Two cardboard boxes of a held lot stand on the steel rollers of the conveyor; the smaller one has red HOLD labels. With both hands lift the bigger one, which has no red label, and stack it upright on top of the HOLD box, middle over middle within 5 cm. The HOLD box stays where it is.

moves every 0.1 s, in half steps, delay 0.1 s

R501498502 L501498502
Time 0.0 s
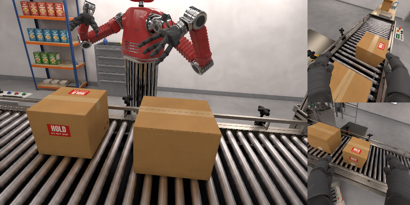C527 R394526538510553416405480476126t518426647i518574647m482574647r482426647e356555631 L497536433423558473462493592126t518574647i518426647m482426647r482574647e571559499

R508502497t500504500i500496500m500496500r500504500 L509502498502496503500
R516508488499498498500t500505500i500495500m500495500r500505500 L520508493508490507500
R527516480500496497500 L535516487513482511500
R534524472500494497500t500504500i500496500m500496500r500504500 L545520484517476513500
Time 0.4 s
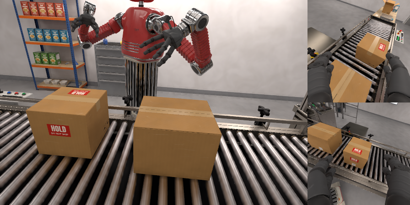C527 R396527536512553416405481475123t518430647i518569647m482569647r482431647e356556630 L499537431423557471457488590126t518574647i518426647m482426647r482574647e571561500

R539526469500494497500t500503500i500496500m500496500r500504500 L551524482519474516500
R540526470500494497500t500503500i500496500m500496500r500504500 L551522482519474516500
R542528469499494496500t500503500i500496500m500496500r500504500 L553524481521474515500
R541528468499494496500t500503500i500496500m500496500r500504500 L551522482519474516500
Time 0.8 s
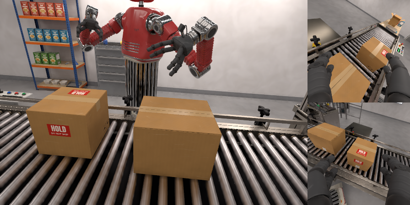C527 R404534529517553417406483470114t518434647i518564647m482564647r482436647e360561624 L510543427423552464444470577126t518574647i518426647m482426647r482574647e570567506

R541528468500492497500t500503500i500496500m500496500r500504500 L553522481519472516500
R540526470500492497500t500503500i500496500m500496500r500504500 L551522482519474516500
R540528470499494496500t500503500i500496500m500496500r500504500 L551522482519474516500
R540528470499494496500t500503500i500496500m500496500r500504500 L551522482521474515500
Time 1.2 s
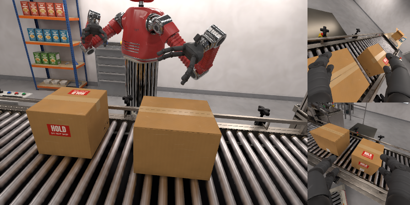C527 R414540522523553418407486465105t518438647i518560647m482560647r482440647e365566618 L522548423424549456435452559126t518574647i518426647m482426647r482574647e570571511

R542526469500494497500t500503500i500496500m500496500r500504500 L551520482521472515500
R539526469500494497500t500503500i500496500m500496500r500504500 L550520481519472516500
R541528468499494496500t500503500i500496500m500496500r500504500 L550520481519472516500
R539528469499494496500t500503500i500496500m500496500r500504500 L551522482518474514500
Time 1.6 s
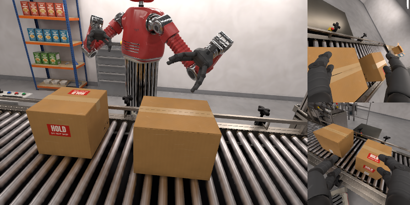C527 R423547515528552419409488461097t518442647i518555647m482555647r482445647e371570613 L533553418428547448432436536126t518574647i518426647m482426647r482574647e569573514

R540528470500494497500t500504500i500496500m500496500r500504500 L551522482518474514500
R540526470500494497500t500504500i500496500m500496500r500504500 L550520483519474516500
R541526468499494496500t500504500i500496500m500496500r500504500 L550520481519474516500
R539528469499494496500t500503500i500496500m500496500r500504500 L550520481519474516500
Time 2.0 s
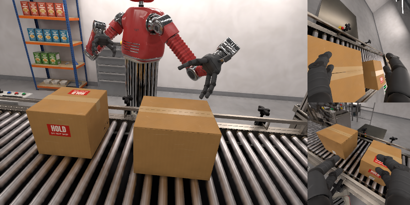C527 R432553508533551421410491457088t518447647i518551647m482551647r482449647e377574609 L545558414434547442435425513126t518574647i518426647m482426647r482574647e569574516

R542528469500492497500t500503500i500496500m500496500r500504500 L550520481521472515500
R540526470500494497500t500503500i500496500m500496500r500504500 L551520482519472513500e498500497
R539528469501494494500t500504500i500496500m500496500r500504500 L551522482519472516500
R539526469501494494500t500504500i500495500m500495500r500505500 L550522481519474516500
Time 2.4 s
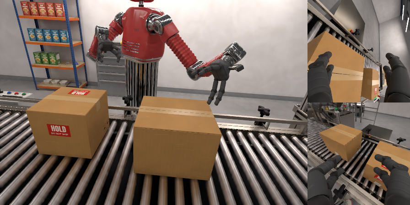C527 R441560501538551423412494452080t518450647i518546647m482546647r482454647e383577604 L556563410441549436445418488126t518574647i518426647m482426647r482574647e570574516

R539526469500494497500t500504500i500495500m500495500 L550522481519474516500
R539528469500494497500t500503500i500495500m500495500r500505500 L550522481519472516500
R540528470499494496500t500503500i500495500m500495500r500505500 L549524482521472515500
R539526472499494496500t500504500i500495500m500495500r500505500 L549524482519474513500
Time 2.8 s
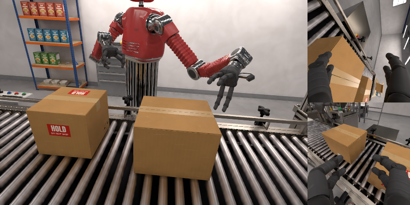C527 R449567494544550425415497448070t518455647i518541647m482541647r482459647e389579600 L567569405448551432460415466126t518574647i518426647m482426647r482574647e570573515

R538526470500494497500t500504500i500495500m500495500r500505500e520502480 L549524482519474516500
R538526470500494497500t500505500i500495500m500495500r500505500e520500480 L549526482519472516500
R536524471500494497500t500505500i500495500m500495500r500505500e523502483 L546530481521472515500
R535522474499494496500t500505500i500495500m500495500r500505500e524502482 L543532484519474513500
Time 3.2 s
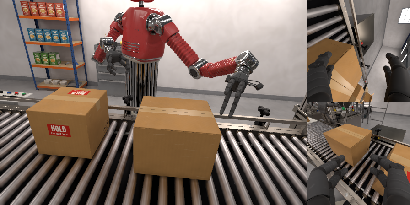C527 R458573488549549428417499444060t518460647i518536647m482536647r482464647e394580596 L578575401455556430479418447126t518574647i518426647m482426647r482574647e571570512

R527518480t500505500i500495500m500495500r500505500 L533532488517478513500
R518510487499498498500t500505500i500495500m500495500r500505500 L521526492513482511500
R506502495t500505500i500494500m500494500r500506500 L510516497506488505500
Rt500505500i500494500m500494500r500506500
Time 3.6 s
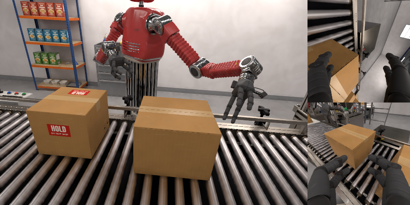C527 R463576483551548429419500442048t518466647i518530647m482530647r482470647e399580593 L584582398461560431495423436126t518574647i518426647m482426647r482574647e571568509

R501498502t500506500i500494500m500494500r500506500
Rt500506500i500494500m500494500r500506500
Rt500506500i500494500m500494500r500506500
Rt500506500i500494500m500494500r500506500
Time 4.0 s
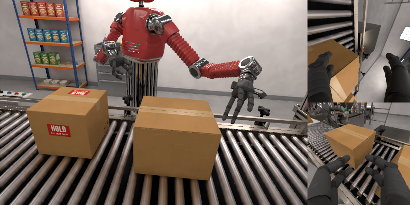C527 R463577484551548429419500442034t518473647i518523647m482523647r482477647e399580593 L585583398461560430496423436126t518574647i518426647m482426647r482574647e571569510

Rt500506500i500494500m500494500r500506500
R501496502t500506500i500494500m500494500r500506500 L501494502
Rt500506500i500494500m500494500r500506500
R500496500t500506500i500494500m500494500r500506500
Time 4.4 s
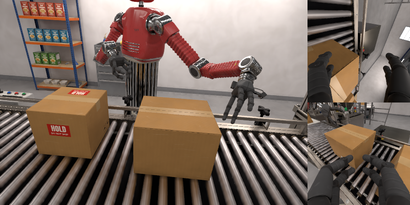C527 R463576484551548429419500442020t518480647i518516647m482516647r482483647e399580593 L585582399461560430496423436126t518574647i518426647m482426647r482574647e571569510

Rt500506500i500494500m500494500r500506500
Rt500506500i500494500m500494500r500506500
Rt500506500i500494500m500494500r500506500
R501502502t500506500i500494500m500494500r500506500 L500502500
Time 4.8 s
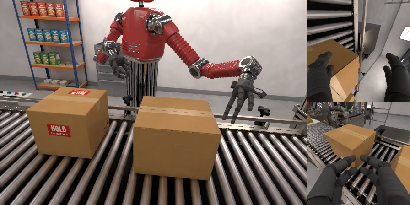C527 R463576484551548429419500442006t518488647i518510647m482510647r482490647e399580593 L585582399461560430496423436126t518574647i518426647m482426647r482574647e571569510

R501514502t500506499r500505499e497514500 L500514500e517504510
R500528500i500498499m500498499r500502499e497530500 L501528502e529512519
R500538500t500507497i500489495m500488495r500512495e500540500 L501538502e527520517
R501546502t500513493i500480489m500479489r500520489e502544503 L500546500e521524515
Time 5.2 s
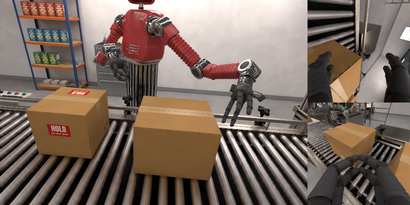C527 R463581484551548429419500442000t518493647i518506647m482507647r482493647e399584593 L585587399461560430496423436126t518574647i518426647m482426647r482574647e575570512

R501546502t500505498i500490496m500490496r500510496e502544503 L500548500e515528511
R500540500t500503499i500494498m500494498r500507498e500542500 L501540502e513528508
R500538500t500502499i500495498r500506498e500540500 L501536502e512530506
R501538502m500494497r500506497e500542500 L501538502e509530506
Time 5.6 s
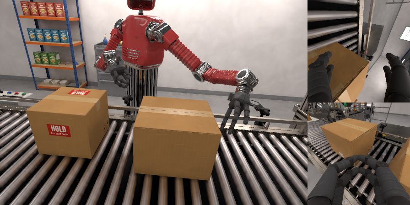C527 R463591484551548428419500442000t518493647i518505647m482506647r482494647e399593593 L585597398461560430496423436126t518574647i518426647m482426647r482574647e578576515

R501540502e500542500 L500540500e509530506
R500534500m500494497e499540498 L500534500e508530504
R498538501e499542498 L501536502e508530504
R500536500t500503498m500495497r500505497e499542498 L500536500e508530504
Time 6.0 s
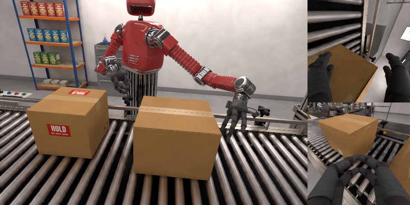C527 R463600484551548429419500442000t518493647i518505647m482506647r482494647e399602593 L585606399461560430496423436126t518574647i518426647m482426647r482574647e580582516

R500538500e500542497 L500538500e508530504
R500538500e500544497 L500538500e508530504
R500540500t500503499i500496498r500505498e500544500 L501540502e509528506
R501532502e500540497 L500534503e511524505
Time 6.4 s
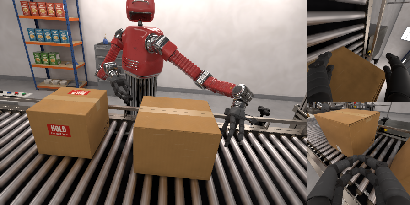C527 R463609484551548429419500442000t518492646i518505647m482506646r482494646e399612593 L585615398461560430496423436126t518574647i518426647m482426647r482574647e582589517

R501522502t500502499e498536494 L500524503e511522505
R500508500e498520494 L500510500e510508503
Rm500496498 Le507496500
hold
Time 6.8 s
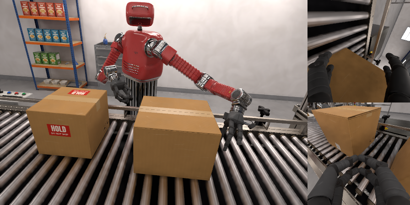C527 R463613483551548428419500442000t518492646i518505647m482506646r482493646e398619592 L585620398461560430496423436126t518574647i518426647m482426647r482574647e585593518

L501498502
Rr500504498
hold
Re486492498
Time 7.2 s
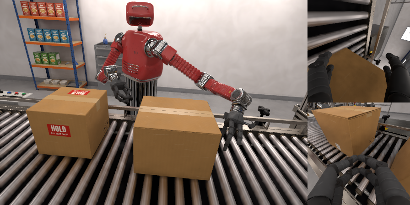C527 R463613484551548428419500442000t518492646i518505646m482506646r482494646e398618592 L585620398461560430496423436126t518574647i518426647m482426647r482574647e585592518

Re467478492
Re458468491
Re457464489
R501498502e460462490
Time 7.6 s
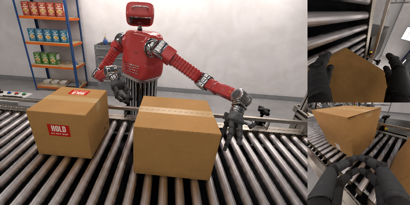C527 R463614484551548428419500442000t518492646i518505646m482506646r482493646e393614591 L585619398461560430496423436126t518574647i518426647m482426647r482574647e585592518

R500500497m500496498e469468488 L493500500
R502504489 L477500502
R505510479 L462500503
R504512472 L457500499502502499500
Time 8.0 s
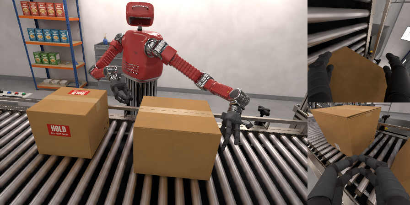C527 R463614482551548428419500442000t518492646i518505646m482506646r482494646e387608588 L581620399461560430496423436126t518574647i518426647m482426647r482574647e585593519

R504512472 L454500491502506499500
R503506480 L453498480500512500500
R502504486 L443498470500520500500
R500506483 L428496463500528500500
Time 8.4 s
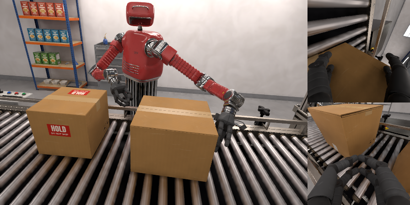C527 R464617477551548429419500442000t518492646i518505646m482506646r482494646e390608585 L572620396458561433492424436126t518574647i518426647m482426647r482575646e584593517

R500508480r500503498 L415496458500532503500
R503508480m500497498 L410496459500534500500
R503508480501500502500 L408496463500534500500
R501506482 L406496470500534500500r500499501
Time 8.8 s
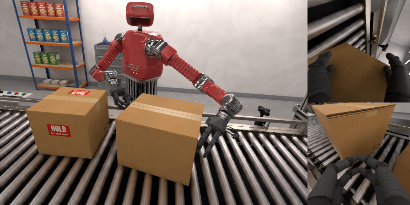C527 R465619472551548429419500442000t518492646i518505646m482506646r482493646e392607583 L554620387443561445478424439126t518574647i518426647m482426647r482575646e579589503

R501506482e505488486 L403496477500536500500
R503506483e499484486 L403496482500536500500m500499500r500498501
R502506486e501486487 L405494488497534500500
R502504489 L415496495497530500500
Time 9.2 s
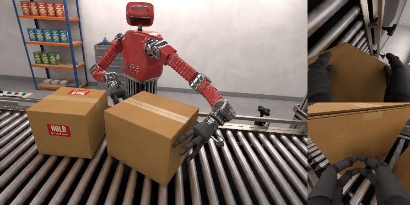C527 R465621468551548429419500442000t518492646i518505646m482506646r482493645e393604580 L533621382431561461464424446126t518574647i518426647m482426647r482575647e570584489

R501502492 L431496501500526500500r500497500
R502500496 L454494504499520498500m500501500
R500500497 L483494510499512498500r500497501
R502500496 L517496523
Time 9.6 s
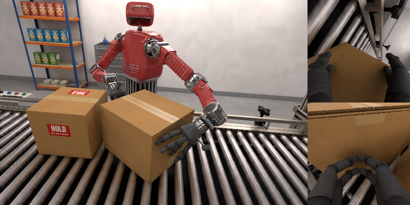C527 R466622466551548429419500442000t518492646i518505646m482506646r482493645e394603578 L520620382426561472455424453126t518574647i518426647m482426647r482574646e562581481

R502500496500500500500 L542498536e528518532
R503498498i500497498 L553498548498500501500e537530547
R504500495 L544498550r500501500e538528549
R509502488 L517498540e527522540
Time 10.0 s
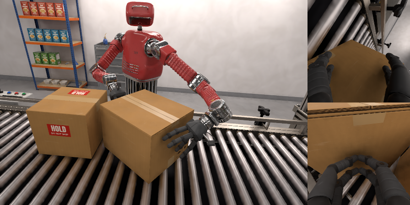C527 R466622465551548429419500442000t518492646i518505646m482506646r482493645e395603577 L529620390425560472456423453126t518574647i518426647m482426647r482572647e568585487

R515504484t500505497i500491495m500492496r500508496 L495498531500500500500
R519502479t500514492i500476485m500477486r500523486 L482498526
R523498481t501522486i500463473m500464474r500536474 L478496524
R524494485t501523486i500462472m500462472r500537472
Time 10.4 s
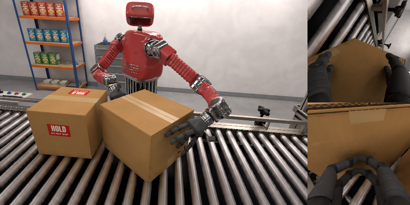C527 R466624463551548429419500442000t517496643i518505644m482505644r482495644e396603576 L530620394427561470457424452126t518574647i518426647m482427647r482575646e572589494

Rt501523487i500462474r500537473 L478496521m500499500
R525494487t501523487 Lr500497501
Rt501493504i500503503m500503502r500497502
R525488487t501495504i500500503m500501502r500499502 L477492519
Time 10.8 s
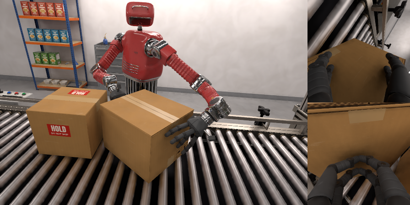C527 R466624463551548428418500442000t517496642i518505644m482505644r482495644e396603576 L530620395427561469457424452126t518574647i518426647m482426647r482575646e573589495

R525478487m500500502r500500502 L477482519
R527464485i500500503 L477468519r500497501
R528448484t501497504i500499502r500503500 L479454518
R531426485t502498504i500498502m500497500 L479440518m500503501
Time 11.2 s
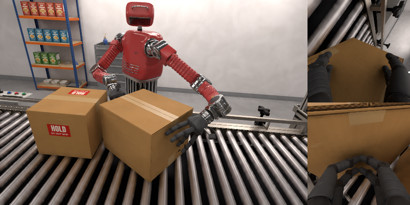C527 R465622463550550429418500443000t516496643i518507645m482507647r482493647e396602576 L530617395426560469457424452126t518574647i518426647m482422645r482571648e573589495

R532408486t502499503m500497499e507456465 L480422520m500504501r500501499
R533390488t502499502 L478408521m500505502r500502499
R532376489t503502499i500491496m500487494r500513494 L477392519m500506502r500502499
R533370488t503513493i500475487m500472484r500528484 L476384518r500503499
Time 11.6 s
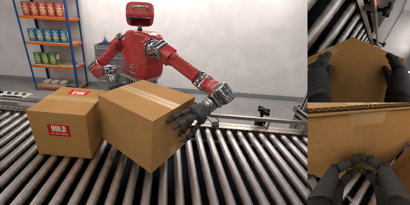C527 R465606462549550429418500443000t516497644i518508646m482506647r482493647e394596573 L530602395427560469458424451126t518574647i518426647m482423645r482572647e575584494

R533370488t503522486i500463475m500460471r500539471e511430455 L477380517m500506502
R532382489t502522485i500460473m500459468r500541468 L477390519m500507503
R531398492i500461474m500460469r500540469 L477404519r500502500
R531416492t502521486 L477422519
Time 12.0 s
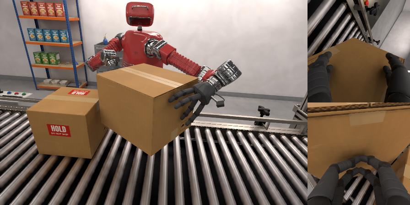C527 R465584462549549428417500443000t517499643i518508644m482504647r482495646e392585567 L530580395427561470458424451126t518574647i518426647m482425646r482574646e575575490

R530438490 L477442519m500506502
R530458490 L479458518m500506502
R530472490
Lm500506502
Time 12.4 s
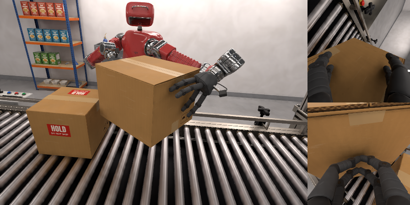C527 R466575462549549428418500443000t517500643i518508644m482504647r482495646e392579565 L530572395426561470457424451126t518574647i518426647m482425646r482574647e574570487

L478484521
hold
R528476492 L478478521
R528462492 L478464521
